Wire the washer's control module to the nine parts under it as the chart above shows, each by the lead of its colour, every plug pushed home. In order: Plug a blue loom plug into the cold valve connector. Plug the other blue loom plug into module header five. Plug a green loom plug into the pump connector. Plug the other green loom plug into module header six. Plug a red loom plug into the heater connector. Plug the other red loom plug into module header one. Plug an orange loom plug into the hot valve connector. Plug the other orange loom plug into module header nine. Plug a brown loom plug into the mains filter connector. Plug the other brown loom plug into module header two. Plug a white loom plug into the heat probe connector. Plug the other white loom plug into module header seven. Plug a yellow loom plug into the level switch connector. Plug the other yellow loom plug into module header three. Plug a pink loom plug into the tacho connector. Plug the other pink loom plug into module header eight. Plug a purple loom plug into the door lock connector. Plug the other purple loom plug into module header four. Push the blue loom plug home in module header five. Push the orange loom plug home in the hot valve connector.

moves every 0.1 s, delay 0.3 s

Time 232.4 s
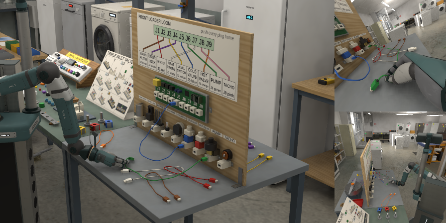C519 R450743774580541544548502412000t514539625i517554625m506544567e369639780

R500498500t500497500m500500501
R500498500
Rt500500501
Rt500501500
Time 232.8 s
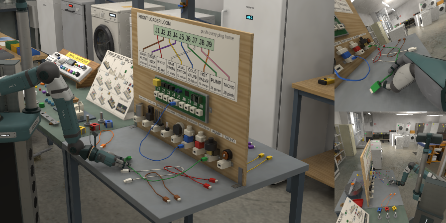C519 R450743774580541544548502412017t515524624i515570625m507543573e369639780

hold
hold
R497488498
R493477497500501500500
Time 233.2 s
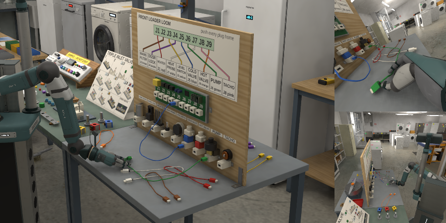C519 R450743774580541544548502412018t515524625i515570625m507543574e369639780

R487471495
R483470495500502500500
R484473495
R486479496500501500500
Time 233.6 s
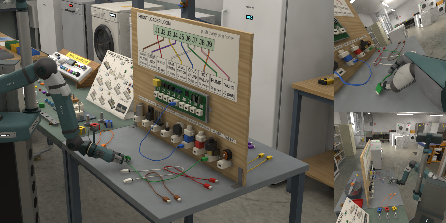C519 R448736773580541544547502412018t515524624i515570625m507543574e367634780

R492488498
hold
hold
hold
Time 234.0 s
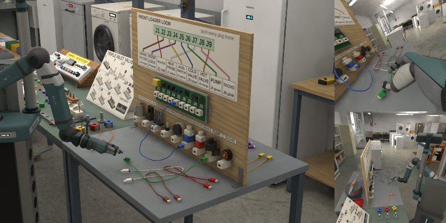C519 R442726771581541542545502411018t515524624i515570625m507543574e360623780

R499486500
R500469499500500501500
R500454493500501503500
R500446485500502506500
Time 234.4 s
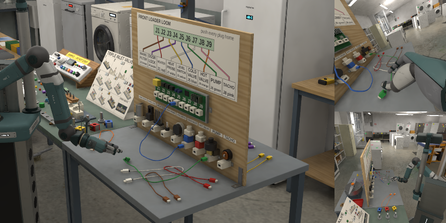C519 R442725771581541542545502411018t515524624i515570625m507543574e359622780

R500445476499503510500
R500448470499504512500
R501458472500504511500
R501470478500503509500
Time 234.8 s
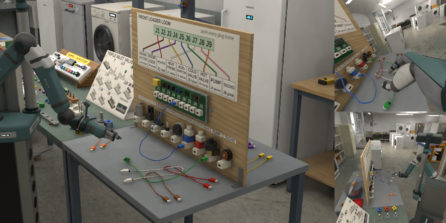C519 R442708768580545541544504410018t515524624i515570625m507543574e346608782

R500484488
hold
R500500499
R500501499500500501500
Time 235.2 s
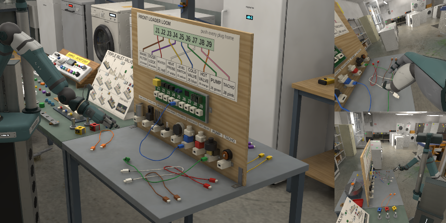C519 R442690757574557537538511408018t515524624i515570625m507543574e331597782

hold
R500500500
B501500499
B509500489
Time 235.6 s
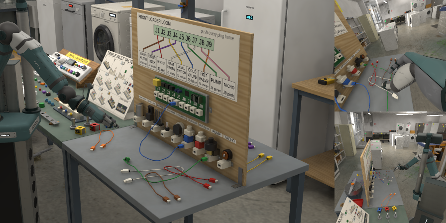C519 R442689756572558537537511408018t515524624i515570625m507543574e330597782

B523499472
R499500496 B536499455
B542498449
B538498453
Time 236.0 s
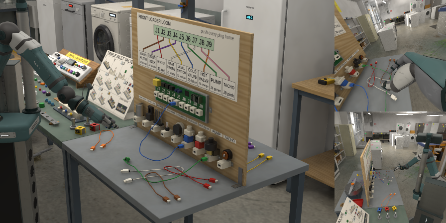C519 R440689751573559535535511407018t515524624i515570625m507543574e330597781

B526499468
B512500489
R501499504 B508500509
B516500526
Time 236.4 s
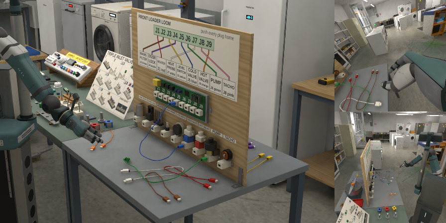C519 R430689715577558525523511403018t515524624i515570625m507543574e324597759

B528501541
R500501496 B538502554
B546502563
R501500502 B550503568
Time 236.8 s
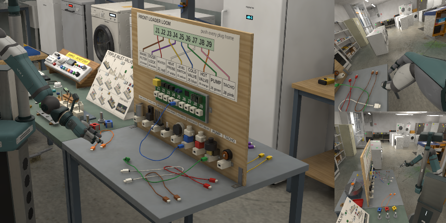C519 R430688713577558526524511404018t515524624i515570625m507543574e324597754

B550503570
B547503566
B542502558
B535502548
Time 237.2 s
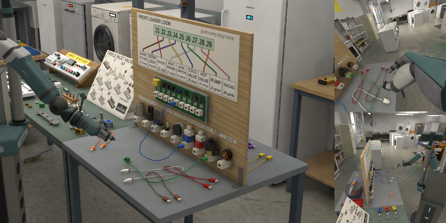C519 R441689720571558540541511410018t515524624i515570625m507543574e328597742

R499500500 B525501535
B514501518
R499499500
hold
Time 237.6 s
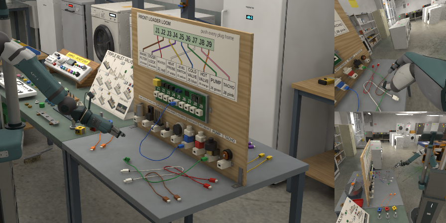C519 R450689730562558553558512419018t515524624i515570625m507543574e334597731

hold
hold
hold
R495509512499497499500
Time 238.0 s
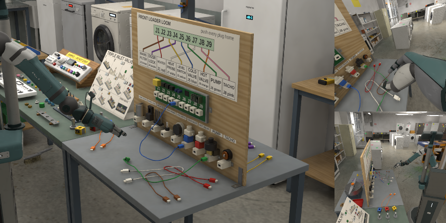C519 R450689731561558554559511420018t515524624i515570625m507543574e336597729

R490518525498494498500
R485528537498492496500
R480534546498490495500
R476538549498489495500
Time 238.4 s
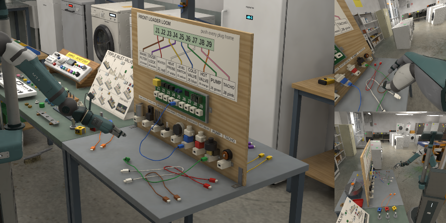C519 R449691734560558555562510422018t515524624i515570625m507543574e336597729

R475539548498489495500
R476544543498489495500
R479548535498491496500
R487544521499495498500
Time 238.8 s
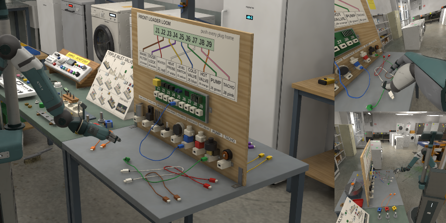C519 R441704751556557560571504430018t515524624i515570625m507543574e343601735

R494536509500498499500
R498520503
hold
hold
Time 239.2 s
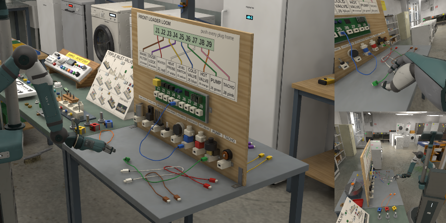C519 R433725765551556565580497440018t515524624i515570625m507543574e356613742

hold
R510505507500499501500
R520510514501498501500
R527513519501498501500
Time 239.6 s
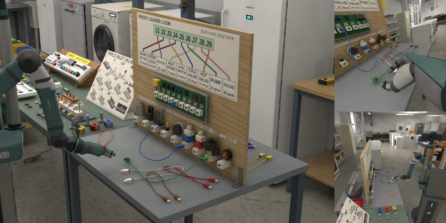C519 R433728766551555566580497440018t515524624i515570625m507543574e360618743

R529515521501498501500
R526518520501498501500
R520520518500498501500
R513517513
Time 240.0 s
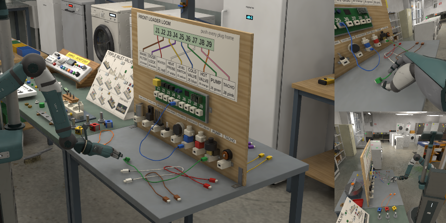C519 R442733772549555568581499442018t515524624i515570625m507543574e363622746

R507512507500499500500
R502506503
hold
hold
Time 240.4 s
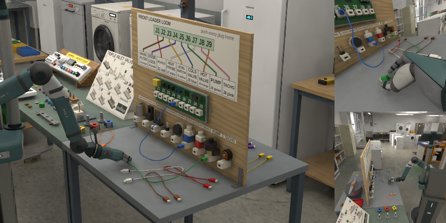C519 R450741779546555569583500444018t515524624i515570625m507543574e368632749

hold
hold
hold
R503501504501500499500
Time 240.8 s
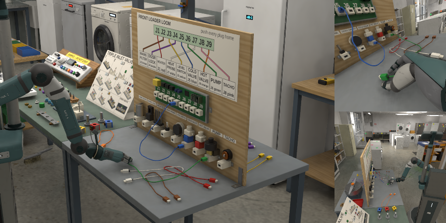C519 R450742780546555569583500445018t515524624i515570625m507543574e369633750

R506502507503500498500
R504502505
hold
hold
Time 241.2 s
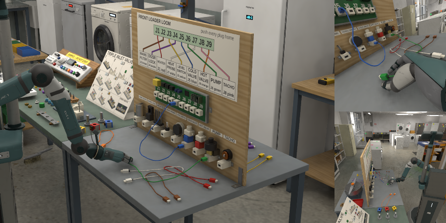C519 R451742781547554570583500445018t515524624i515570625m507543574e369634750

hold
hold
R506501504
R511501508500499500500
R508501507
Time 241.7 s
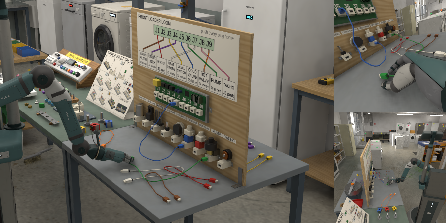C519 R452742782547553571583500444018t515524624i515570625m507543574e370636751

R503500502
hold
hold
hold
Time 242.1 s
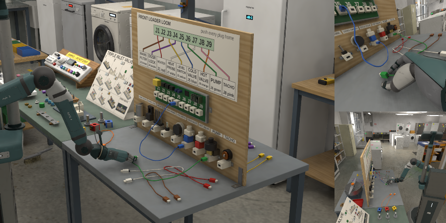C519 R455743784546553571584500445018t515524624i515570625m507543574e371637752

hold
hold
hold
hold
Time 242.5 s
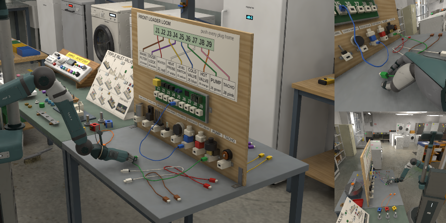C519 R455743784547553571584500445018t515524624i515570625m507543574e371637752

R507500505
R513500509500499500500
R510501507
hold
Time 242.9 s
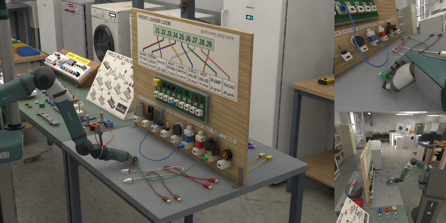C519 R455743784547553571584500445018t515524624i515570625m507543574e371637752

hold
hold
R492495492500501500500
R482489483499501500500
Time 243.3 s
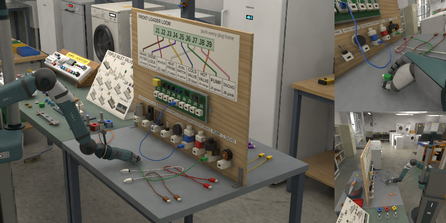C519 R459743787546553571584500446018t515524624i515570625m507543574e371639753

R471483475499502500500
R465479470499503500500
R462478469498503500500
R462479471498503499500
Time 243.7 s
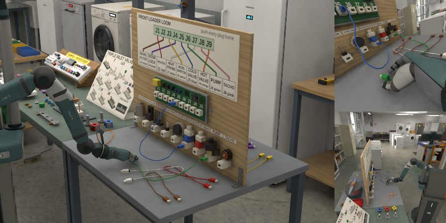C519 R455741783547553570583500445018t515524624i515570625m507543574e370636751

R468483477
R477487484499502500500
R488493492
R496498498
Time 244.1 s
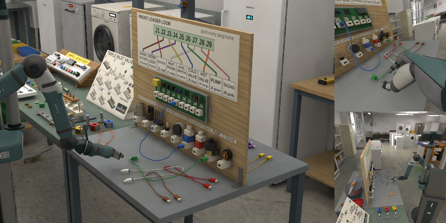C519 R439732770550555567581498441018t515524624i515570625m507543574e363622745

hold
hold
R511502509497498502500
R524504518494495504500
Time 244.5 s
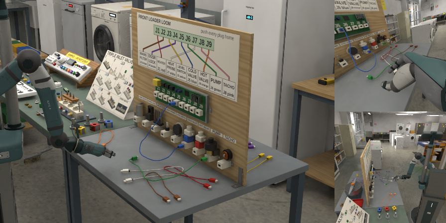C519 R433728766551555566580497440018t515524624i515570625m507543574e360617743

R533505524493494506500
R536506526492493506500
R537506526491493506500
R536508526492493506500
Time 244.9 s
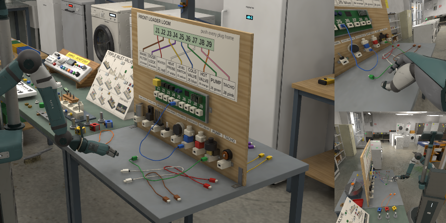C519 R436729768549558565581497442018t515524624i515570625m507543574e360618744

R530516524494494505500
R522523520496495503500
R513522512
R505517506499499500500
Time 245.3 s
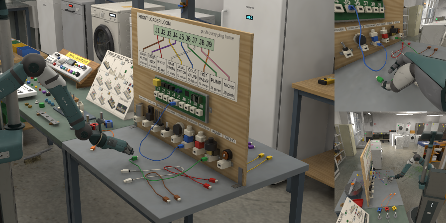C519 R452732779536570562587499451018t515524624i515570625m507543574e364624749

R501508502
R500502500500500500500
hold
hold
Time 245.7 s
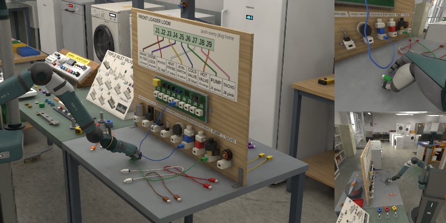C519 R460742787529574560590500456018t515524624i515570625m507543574e368633752

hold
R501500498
R503500496500501500500
R504498496
R504495496
R504494495500501500500
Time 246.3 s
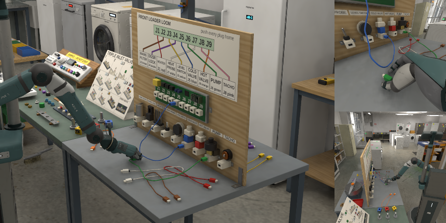C519 R460743787529574560590500456018t515524624i515570625m507543574e369634752

R505495495
R505497495500501500500
R505497494500501500500
R505498494500501500500
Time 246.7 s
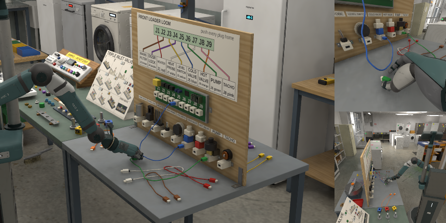C519 R462741785530574560589500455018t515524624i515570625m507543574e369633751

R506499494500501500500
R505501494500501500500
R505502495
R503502496500501500500
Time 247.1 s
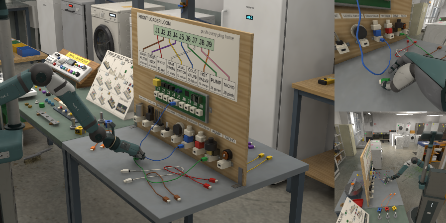C519 R464740782531574559589500453018t515524624i515570625m507543574e369633750

hold
R501498499
R500494500
R499489500
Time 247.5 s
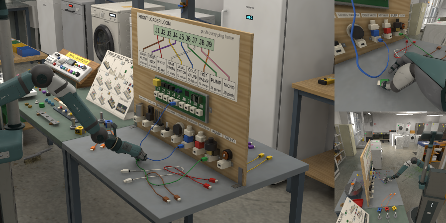C519 R466741781532574559588500452018t515524624i515570625m507543574e370634749

R499487501
R499491501
hold
hold
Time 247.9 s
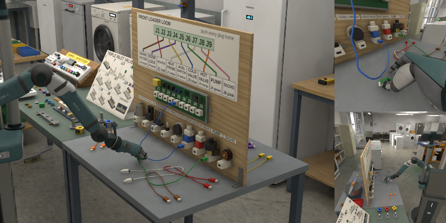C519 R466739780532574559588500452018t515524624i515570625m507543574e369633748

hold
R491493495
R483485489499500499500
R476479484498500499500
